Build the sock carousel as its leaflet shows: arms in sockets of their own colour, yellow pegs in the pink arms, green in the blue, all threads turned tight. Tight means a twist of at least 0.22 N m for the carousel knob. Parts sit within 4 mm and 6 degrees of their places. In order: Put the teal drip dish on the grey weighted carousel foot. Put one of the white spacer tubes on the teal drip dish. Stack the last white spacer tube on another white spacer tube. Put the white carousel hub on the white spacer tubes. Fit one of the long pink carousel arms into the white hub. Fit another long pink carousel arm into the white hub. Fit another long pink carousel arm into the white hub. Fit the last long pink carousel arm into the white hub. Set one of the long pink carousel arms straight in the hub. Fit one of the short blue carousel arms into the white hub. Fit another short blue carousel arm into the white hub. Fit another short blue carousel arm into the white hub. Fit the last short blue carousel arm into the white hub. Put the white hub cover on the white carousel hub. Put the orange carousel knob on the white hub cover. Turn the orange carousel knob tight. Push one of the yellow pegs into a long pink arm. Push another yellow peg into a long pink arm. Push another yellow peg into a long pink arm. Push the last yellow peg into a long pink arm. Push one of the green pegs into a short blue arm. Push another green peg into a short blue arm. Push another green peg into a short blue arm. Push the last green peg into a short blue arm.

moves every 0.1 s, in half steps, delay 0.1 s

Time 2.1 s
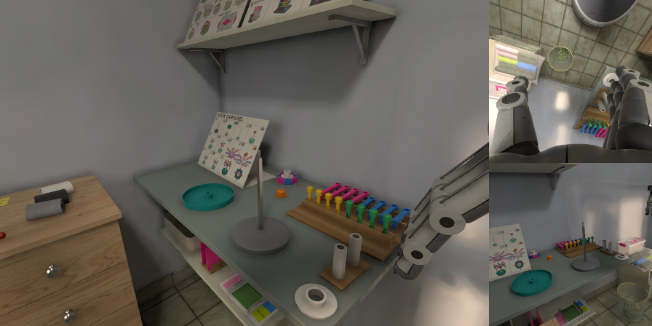C519 R562543291500600500419500559152t500408676i530590678m500590678r470590678e482426260

hold
Ri500503499r500503499
Ri500513494r500513494
Ri500520490r500520490
Ri500527483r500527483
Ri500521485r500521485
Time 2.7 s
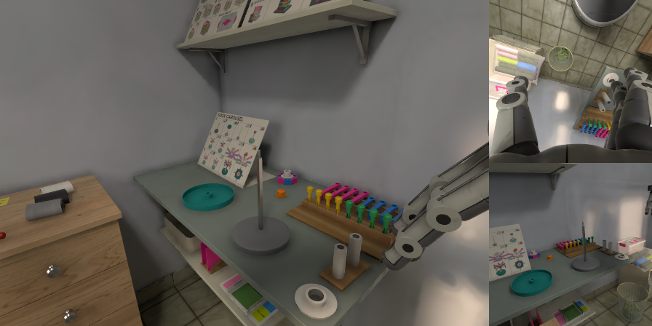C519 R562543291500600500419500559152t500408676i530606671m500590678r470606671e482426260

Ri500513489r500513489
Ri500507494r500507494
hold
hold
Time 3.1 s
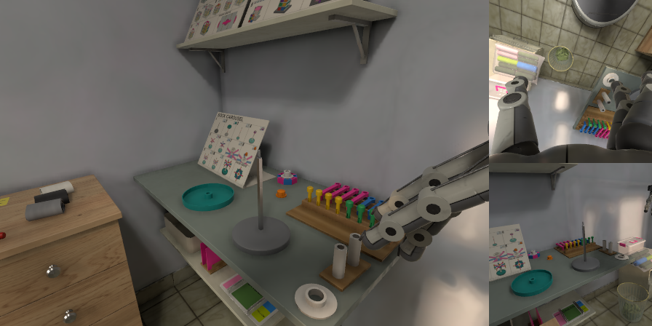C519 R562543291500600500419500559152t500407676i530624657m500590678r470624657e482426260

B500500506
B500500521
R498500502 B500500539
B500500549
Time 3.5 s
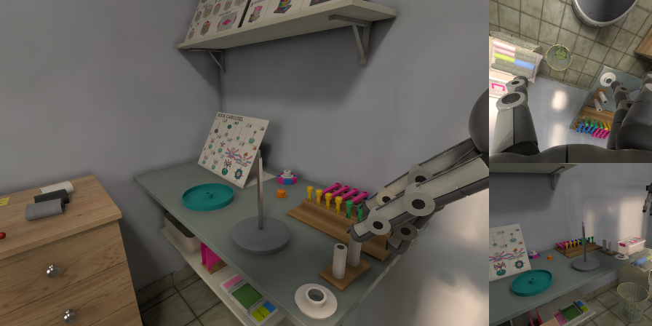C519 R560544296500600500417500555152t500407676i530625657m500590678r470625657e481426261

B500500547
B500500535
B500500517
B504500510
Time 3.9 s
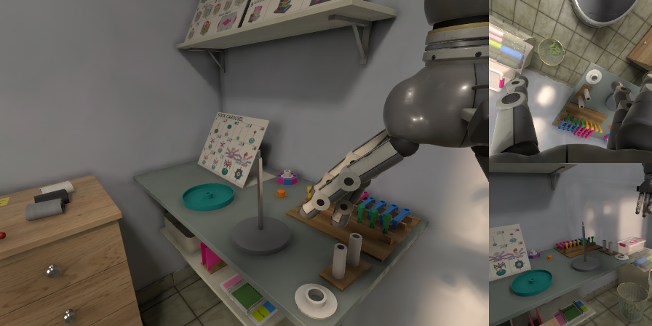C519 R551543311500600500411500545152t500407676i530625657m500590678r470625657e477426266

R502500498 B512500517
B521501531
R500502506 B529501544
R498500504 B537502553
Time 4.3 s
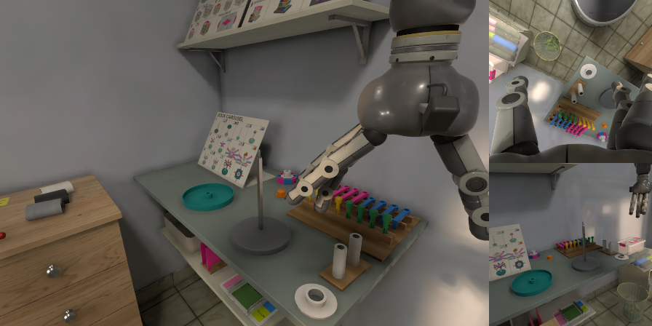C519 R548543325500600500408500538152t500407676i530625657m500590678r470625657e477426273

B542502562
R498500504 B546503568
B548503572
B548503571
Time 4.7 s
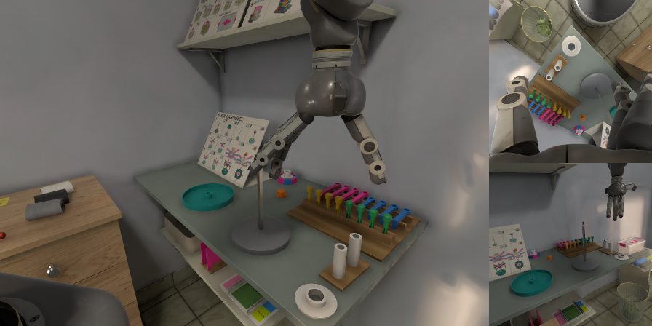C519 R534543363500600500402500519152t500407676i530625657m500590678r470625657e476426297

B546503569
B543503564
B538502556
B531502546
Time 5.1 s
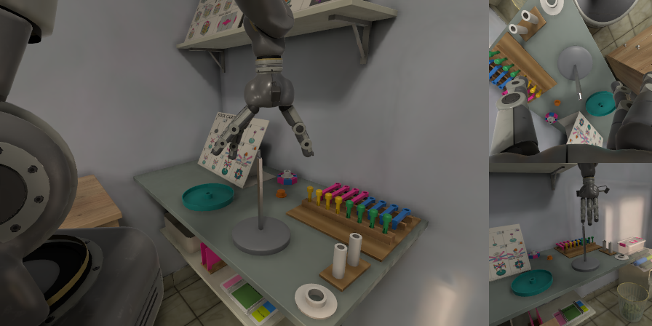C519 R513543399500600500400500498152t500407676i530625657m500590678r470625657e469426323

B523501535
R502498496 B515501521
hold
R504500498
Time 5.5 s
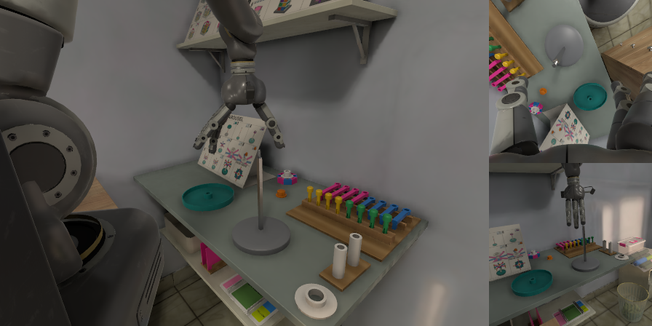C519 R501543414500600500401500489152t500407676i530625657m500590678r470625657e463426336

hold
hold
hold
R494504510502504500500t500508500m500492500
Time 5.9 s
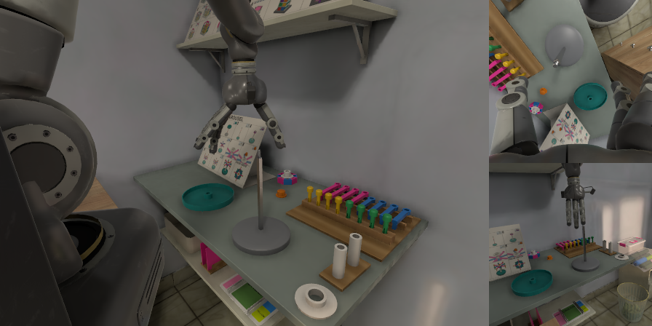C519 R501544413500600500401500489152t500407676i530625657m500590678r470625657e463426336

R486508522506512500500t500512500m500488500
R475518543512522502500t500511500m500489500
R463528559516530502500t500509499m500490499
R452538571522540500500t500507499m500489499
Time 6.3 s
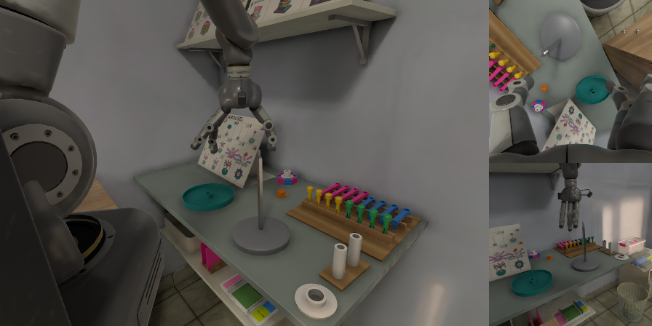C519 R497546420500600506400500502135t500419676i530625657m500577679r470625657e463427338

R442546577526548497500t500507500m500489500
R442546571526550495500t500507500m500488500
R447542563524546493500t500507500m500488500
R451540557522542494500t500508500m500488500
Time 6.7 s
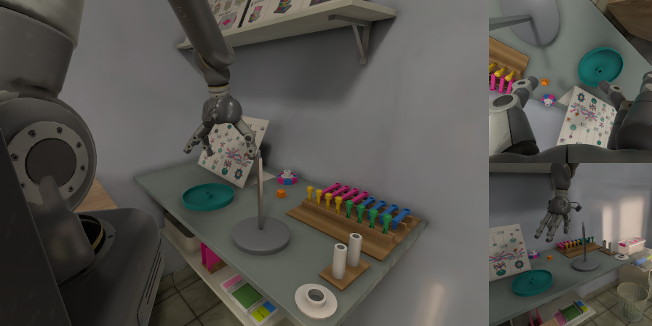C519 R486556437507597522407499537112t500428676i530625657m500563678r470625657e459429345

R455534553520536492500t500508499m500488500
R459532549518534490500t500509499m500488500
R461532547516532490500t500509500m500488500e429528544
R459532549514532490500t500509500m500488500e427534546
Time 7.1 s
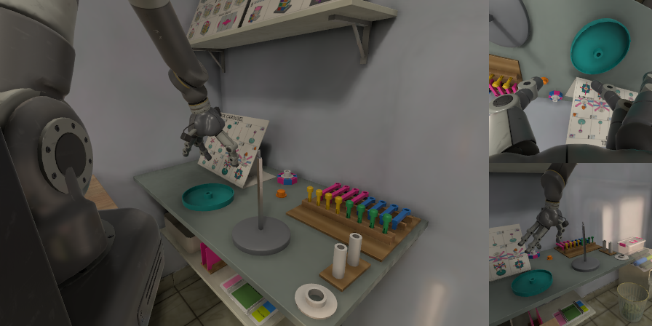C519 R477564448521593530422498562088t500437676i530625657m500548678r470625657e447434354

R459532551514534488500t500510500m500488500e419544546
R457534553514534486500t500510500m500495500e415552546
R453536555514536484500t500510500m500495500e403566548
R453536559514538482500t500512500
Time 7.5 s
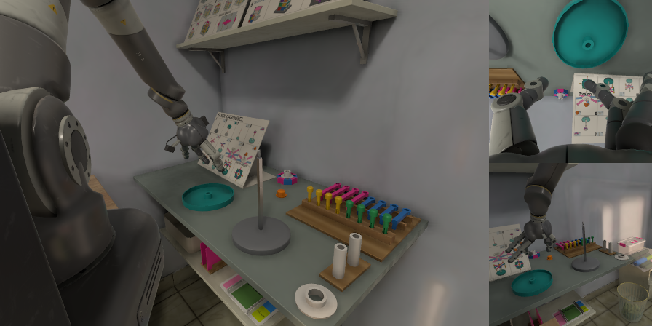C519 R468572460537588531440497580066t500448676i530625657m500537678r470625657e431443365

R459530549512530484500t500512500m500497500
R471520533508520488500t500512500
R488508516504510494500t500504499i500499501m500491498r500499501
Rt500502500i500500501m500499500r500500501
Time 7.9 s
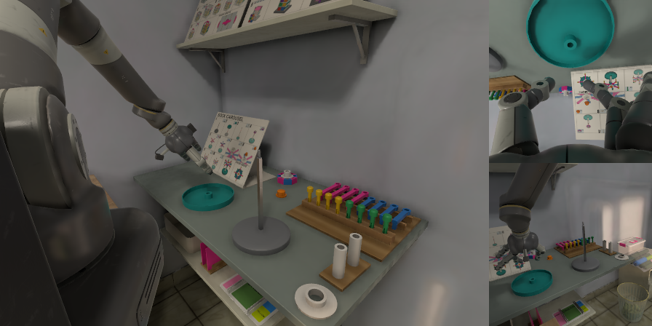C519 R461577469551582527458496591050t500461676i530625657m500534678r470625657e413459374

Rt500504499m500496499
R498500498t500503500m500504501
R500500500
R502506500e500508500
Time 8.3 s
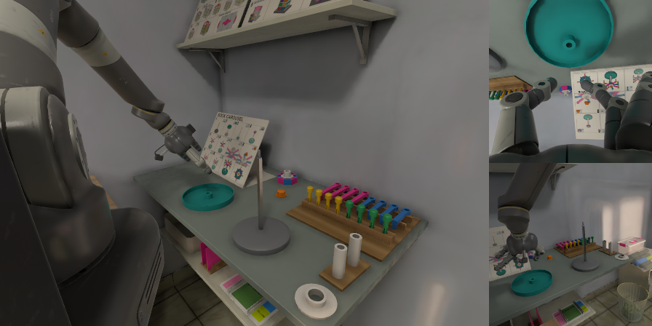C519 R461577469551581527458496591044t500463675i530624658m500531678r470624658e412460374

R502522500i500501499r500501499e500522500
R500538500e498536500
R500548500e498544502
R500546500i500502498r500502498e498544502
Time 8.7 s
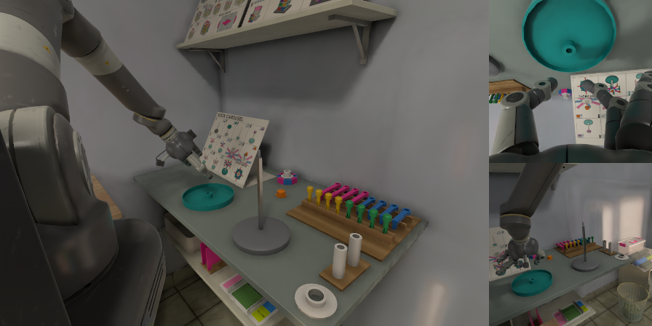C519 R461584469551581527458496591046t500464675i530623658m500533678r470623658e412464374

R500542500e500542500
R500532500e502536496
R500516500e502522494
Re502506498
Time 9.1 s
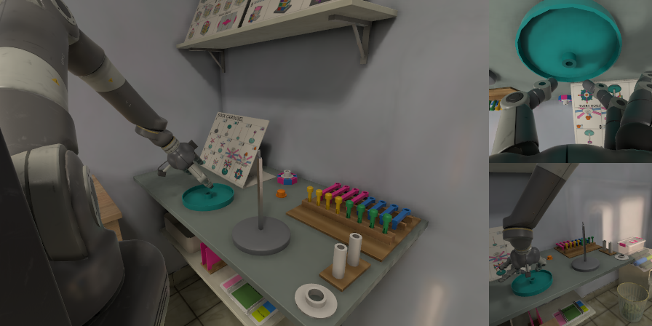C519 R461592469551581527458496591046t500464675i530623659m500533678r470623659e411474374

R500500500
hold
hold
R500510498
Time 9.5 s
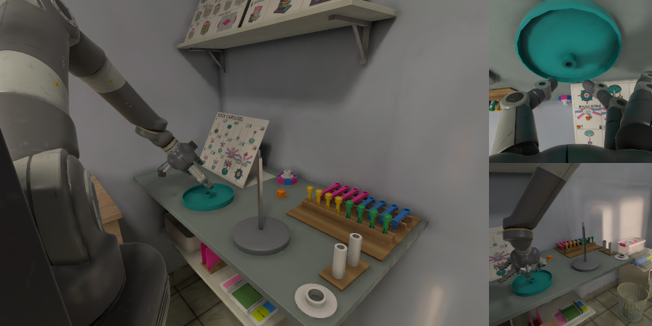C519 R461592469551581527458496591046t500464675i530623659m500533678r470623659e412475374

R500520498
R500532500
R500538500
R500540500
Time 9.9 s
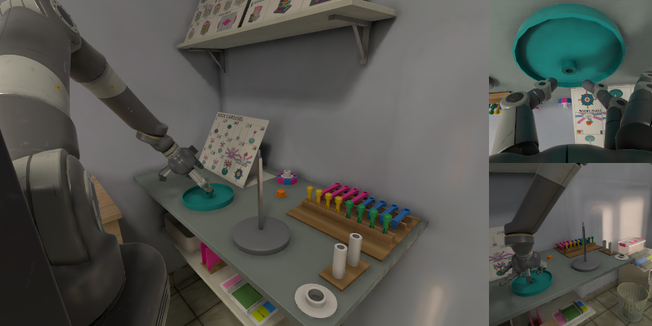C519 R461598469551581527458496591046t500464675i530623659m500533678r470623659e411477375

R500534500
R500524498
R500514500
hold
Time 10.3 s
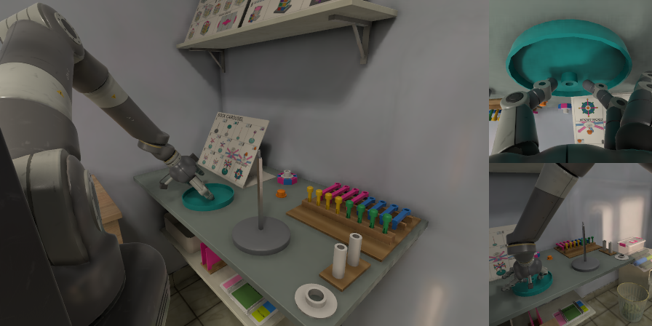C519 R461604469551581527458496591046t500464675i530623659m500533678r470623659e410482378

R500504500
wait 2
Rt500504501i500502498m500495500r500502498
hold
Rt500504500m500495500
R500504500t500505500m500495500
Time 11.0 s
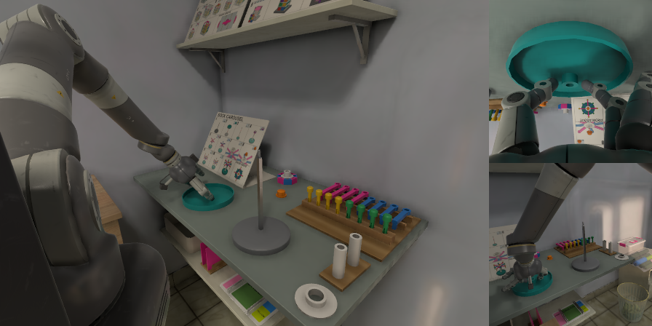C519 R461604469552581527458497591041t500466676i530622659m500530678r470622659e409482378

Rt500505500m500495500
Rt500505500m500495500
Rt500505500m500499500
R500504500502500500500t500505500
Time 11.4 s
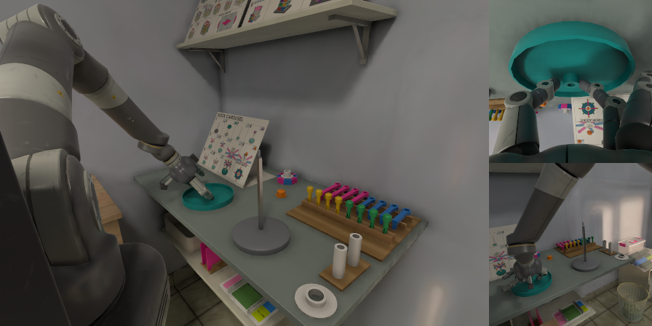C519 R461604469552581527458497591033t500469676i530622659m500526678r470622660e409482378

Rt500505500
Rt500505500
Rt500506500
Rt500506500
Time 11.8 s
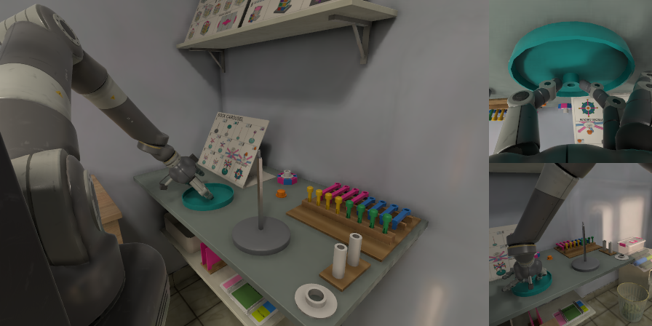C519 R461604469552581527458496591029t500474676i530622659m500526679r470622660e409482378

Rt500501499m500497499
Rt500509496i500501499m500481494r500501499
Rt500519492i500497502m500466486r500497502
Rt500526488i500493505m500458479r500494505
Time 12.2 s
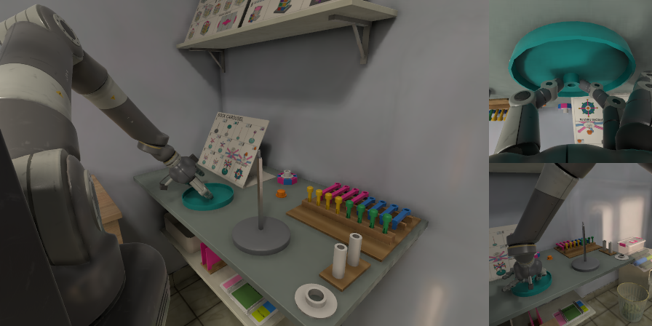C519 R461605469552581527458496591024t500477675i530621660m500525678r470621660e409482378

R500500500i500493506r500493506
R502494500t500526488i500495503r500494504
R502480498t500521492i500496503m500467485r500494504
R504466496500504500500t500518493i500495503m500471488r500495503
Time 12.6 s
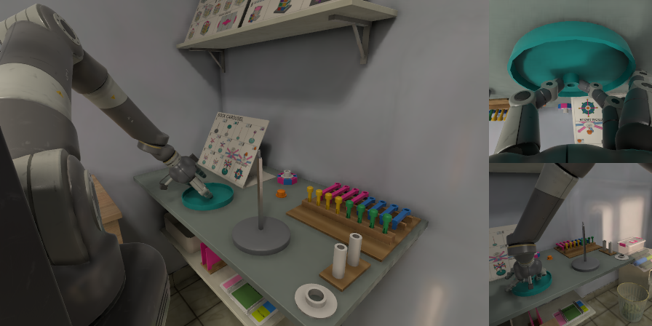C519 R461604469552581527458496591023t500477675i530611668m500523678r470611668e409482378

R508452490500510500500i500494504r500494504
R516440482500518500500t500520492i500497502m500469486r500494503
R523430473500528498500t500523490m500466484r500495503
R529422467500536496500t500526489m500463482r500497502
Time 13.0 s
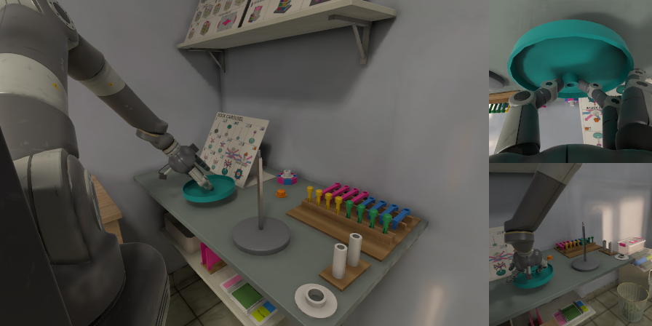C519 R464592465554581522468496595023t500476675i530610669m500523678r470604672e410476374

R531420467500540496500t500527488m500461480r500496502
R533420465500542496500r500498501
R533418467500542496500
R533416467500542496500r500499500
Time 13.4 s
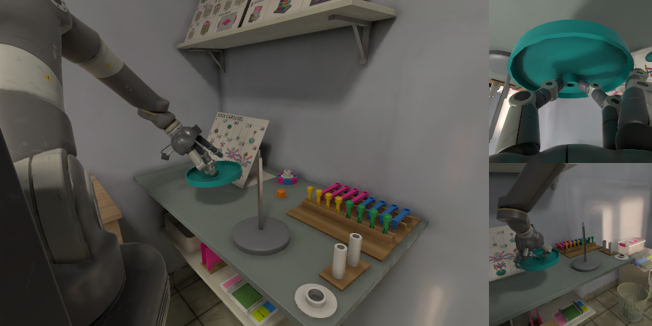C519 R471575457560580505497496600023t500477675i530610669m500523678r470600674e411470370

R533416465498542496500
R535418465498542496500
R537420463498542496500r500497501
R539422461496542496500
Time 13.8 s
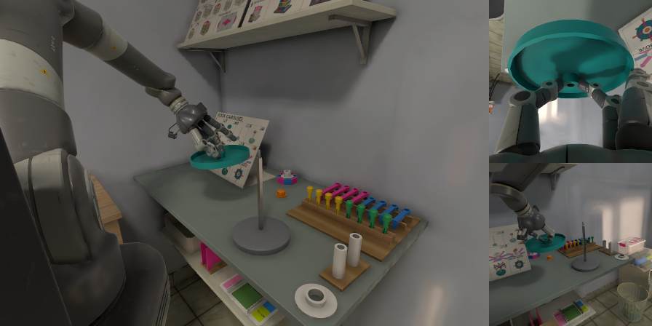C519 R478556449561578486528495596023t500477675i530610669m500523678r470599675e414467369

R541426457496542496500r500496501
R545430453498544496500
R547434447498544498500
R551442443498546500500
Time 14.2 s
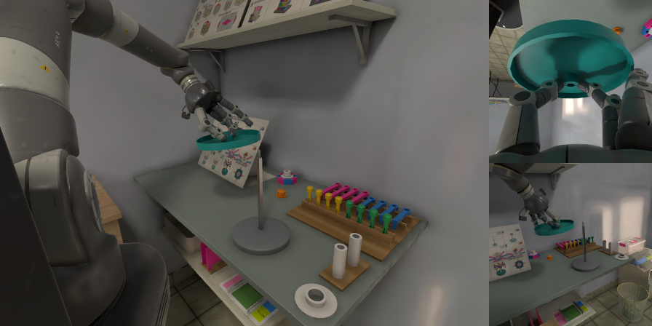C519 R487540439554577467557495582023t500477675i530610669m500523678r470594676e419466370

R553454439498548502500
R555466435500550502500
R552480431502550502500
R550496429502552502500
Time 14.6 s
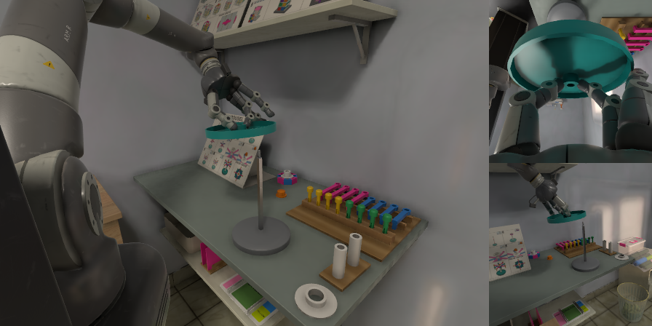C519 R498531424538578450582496557023t500477675i530610669m500523678r470594676e427464371

R547508433504548502500
R539520441504542502500
R529520453504534502500
R519516472504522500500
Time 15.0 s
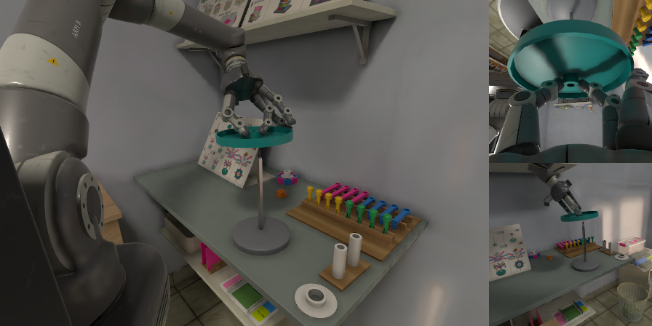C519 R507534410517580443597496525023t500477675i530610669m500523678r470594676e435463371

R510510486502512500500
R502502494
hold
hold
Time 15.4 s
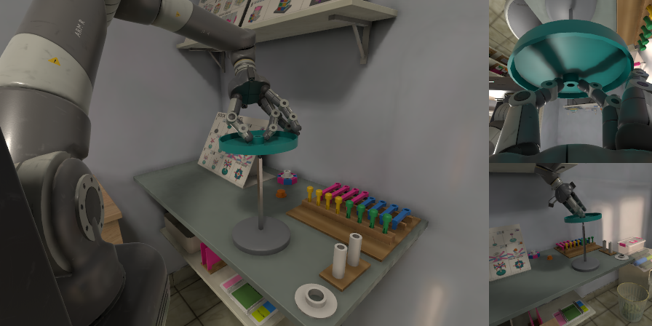C519 R508535407513581443599496517023t500477675i530610669m500523678r470594676e437463372

R500500500
R500502500
R502506498502500500500
R502514498506500500500
R502520498506500500500
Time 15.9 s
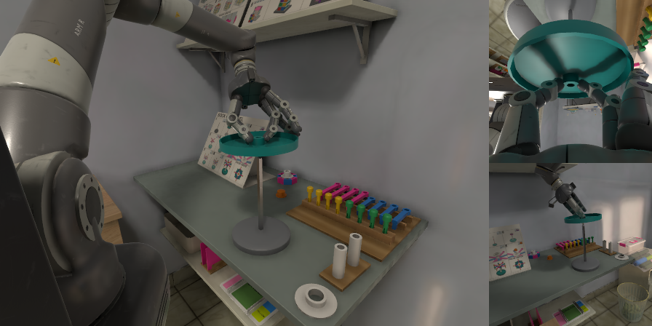C519 R509537407513582444599496517023t500477675i530610669m500523678r470594676e437463372

R502526498
R500532500e492512508
R500538500e492514510
R500542500e494514512
